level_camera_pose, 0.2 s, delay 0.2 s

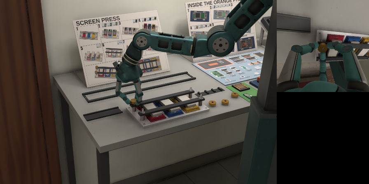R -12 673 1224, 17 99 1, 98 -17 7, 27, tips 0 -23 153, 19 11 152, -18 10 152. Base. Camera 1596, 0 46 89, 100 -1 0
R497668556517599501598483507027t500500500i500500500m500500500 B500500500

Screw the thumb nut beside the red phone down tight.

R497669556507600505582491557039t500494500i506504500m494503500
